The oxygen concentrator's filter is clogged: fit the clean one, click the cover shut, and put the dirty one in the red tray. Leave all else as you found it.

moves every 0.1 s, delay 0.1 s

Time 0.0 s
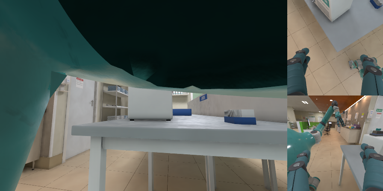C492 R557459286406507532532490594126t500425646i512574647m488574647e622515224 L443448342532590530568501427126t500575645i512426647m488426647e384450292 E534492

hold
R500498500 L500498500e500497498
R500493499e500492499 L499493499e499489493
R499486499e499485498 L499486499e498481490
R499480499e498479498 L500481499e498476491
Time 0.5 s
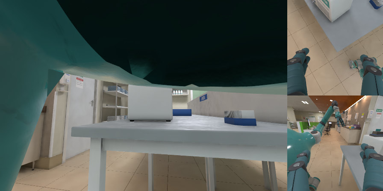C493 R557459286406507532531490594126t500425646i512574647m488574647e622515224 L442448342532590530568501427126t500575645i512426647m488426647e384448291 E534492

R500476500e499476499 L500477499e499474494
R500474500e500474500 L500474500501500500500e500474497
R500477500501500500500e499477500 L500476500e500476497
R500480500e498479499 L500479500e499478497
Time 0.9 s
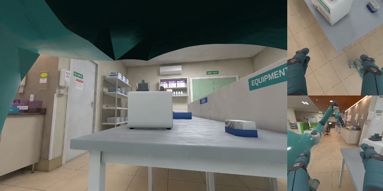C492 R556456285406507532531490594126t500425646i512574647m488574647e621514224 L442445341532590531568501427126t500575645i512426647m488426647e384447288 E534492

R500481500e498479499 L500480500e499478497
R500480500e498479499 L500480501e499478498
R500479500e498478499 L500480500e499478498
R500479500e498478499 L500480500e499478497
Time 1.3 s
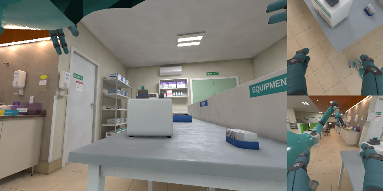C492 R556456285406507532531490594126t500425646i512574647m488574647e620513223 L442445341532590531568501427126t500575645i512426647m488426647e383445287 E534492

R500480500e498479499 L500480500e499478497
R500480500e498479499 L500480500e499478498
R500480500e498478499 L500479500e499478497
R500481500e498479499 L500480500e499478497
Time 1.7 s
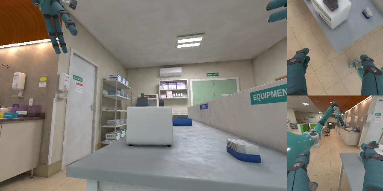C492 R555456284406507532531489594126t500425646i512574647m488574647e619511222 L441445340532590531568501427126t500575645i512426647m488426647e382443285 E534492

R500482500e497480499 L501481500e499478497
R501484501e496481497 L501484501e498478496
R501489501499500500500e495485495 L501489502e496478493
R500496501e496493496 L501496502499500500500e498486494
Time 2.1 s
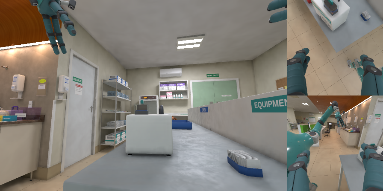C492 R555457283406507532532490594126t500425646i512574647m488574647e617513220 L441446340532590531568501427126t500575645i512426647m488426647e381444283 E534492

R500501501
hold
hold
R500498499
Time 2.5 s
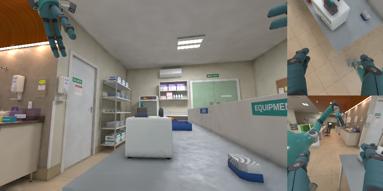C492 R555460284406508532531490594126t500425646i512574647m488574647e616513218 L441448340532590530568500427126t500575645i512426647m488426647e381442281 E534492

E500538
hold
hold
hold
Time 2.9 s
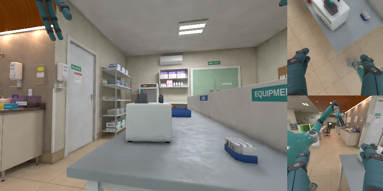C498 R555457283406508532531490594126t500425646i512574647m488574647e616511218 L441446339532590530568500427126t500575645i512426647m488426647e381440281 E534498

hold
hold
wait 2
B500502500
B500505500
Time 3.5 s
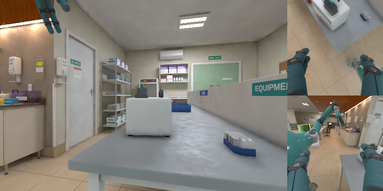C500 R555456283406508532531490594126t500425646i512574647m488574647e616510218 L441445339532590530568500427126t500575645i512426647m488426647e381439280 E534500

B500508500
B500510500
B500511500
B500513500
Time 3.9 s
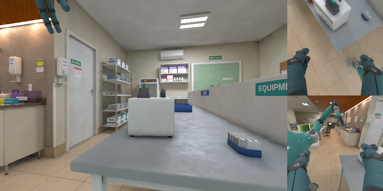C500 R555456283406508532531490594126t500425646i512574647m488574647e616510217 L441445339532590530568500427126t500575645i512426647m488426647e381439280 E534500

B500515500
B500517500
B500520501
B500522501
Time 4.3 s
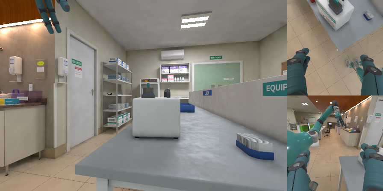C500 R555456283406508532531490594126t500425646i512574647m488574647e617510217 L441445339532590530568500427126t500575645i512426647m488426647e381439280 E534500

B500523500
B500525500
B500527500
B500528500
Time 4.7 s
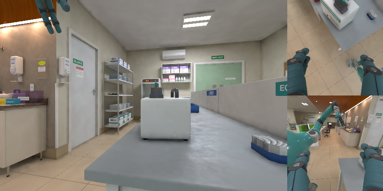C500 R555456282406508532531490594126t500425646i512574647m488574647e616510218 L441445339532590530568500427126t500575645i512426647m488426647e381439281 E534500

B500529500
B500531501
B500533501
B500534500
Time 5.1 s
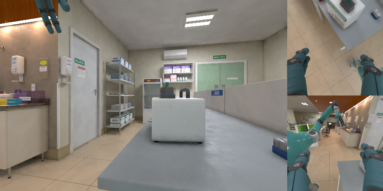C500 R555456282406507532531490594126t500425646i512574647m488574647e617510217 L441445339532590530568501427126t500575645i512426647m488426647e382439280 E534500

B500535500
B500536500
B500537501
B500538501
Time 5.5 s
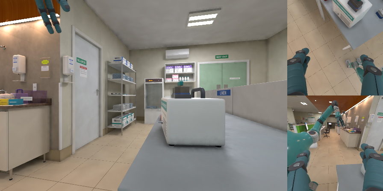C500 R555456282406507532531490594126t500425646i512574647m488574647e618510216 L441445339532590530568500427126t500575645i512426647m488426647e382439279 E534500

B500539500
B500539500
B500539501
B500540501
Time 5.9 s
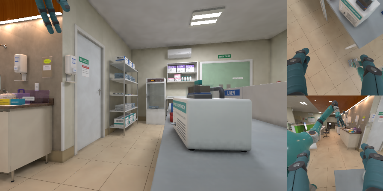C500 R555456283406508532531490594126t500425646i512574647m488574647e618510216 L441445339532590530568500427126t500575645i512426647m488426647e383439279 E534500

B500540500
B500540500
B500540500
B500540501
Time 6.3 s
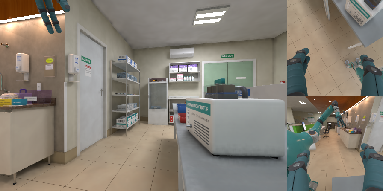C500 R555456283406508532531490594126t500425646i512574647m488574647e618510216 L441445339532590530568500427126t500575645i512426647m488426647e383439279 E534500

B500539501
B500539500
B500539500
B500538501
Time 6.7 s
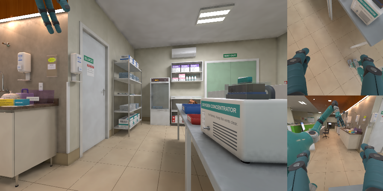C500 R555456282406508532531490594126t500425646i512574647m488574647e618510216 L441445339532590530568500427126t500575645i512426647m488426647e382439279 E534500

B500537501
B500536500
B500535500
B500534500
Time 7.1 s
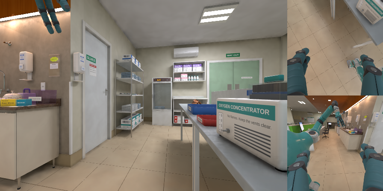C500 R555456283406508532531490594126t500425646i512574647m488574647e618510216 L441445339532590530568500427126t500575645i512426647m488426647e382439279 E534500

B499533500
B499531500
B500530501
B500528501
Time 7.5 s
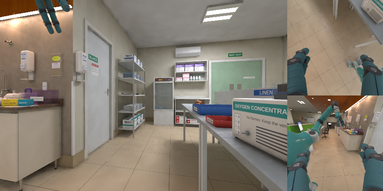C500 R555456282406508532531490594126t500425646i512574647m488574647e617510217 L441445339532590530568500427126t500575645i512426647m488426647e382439280 E534500

B500527500
B500525500
B500523500
B500522500
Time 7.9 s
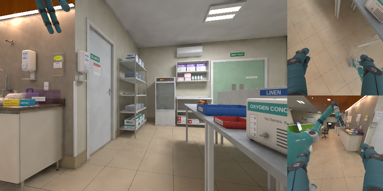C500 R555456283406508532531490594126t500425646i512574647m488574647e617510217 L441445339532590530568500427126t500575645i512426647m488426647e382439280 E534500

B500520500
B500518501
B500516501
B500514500
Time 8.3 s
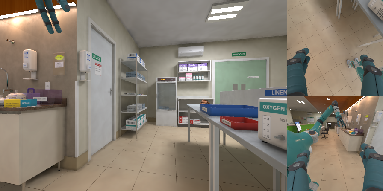C500 R555456283406508532531490594126t500425646i512574647m488574647e617510217 L441445339532590530568500427126t500575645i512426647m488426647e382439280 E534500

B500511500
B500509500
B500507500
B500505500
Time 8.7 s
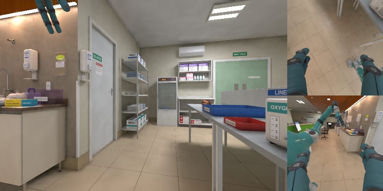C500 R555456283406508532531490594126t500425646i512574647m488574647e616510217 L441445339532590530568500427126t500575645i512426647m488426647e381439280 E534500

hold
B501502499
B505504495
B511508490
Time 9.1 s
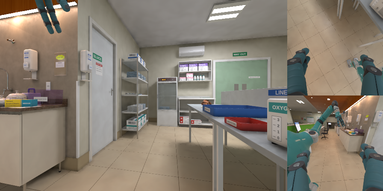C500 R555456282406507532531490594126t500425646i512574647m488574647e616510218 L441445339532590530568500427126t500575645i512426647m488426647e380439280 E534500

B518513484
B525517478
B531521472
B535525467
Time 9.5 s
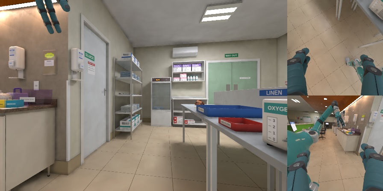C500 R555456282406508532532490594126t500425646i512574647m488574647e616510217 L441445339532590531568501427126t500575645i512426647m488426647e380439277 E534500

B540528463
B544530460
B547532458
B549533455
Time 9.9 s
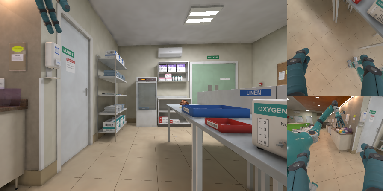C500 R555456282406508532532490594126t500425646i512574647m488574647e616510217 L441445339532590530568500427126t500575645i512426647m488426647e380439276 E534500

B551534453
B551534453
B551534454
B549533455
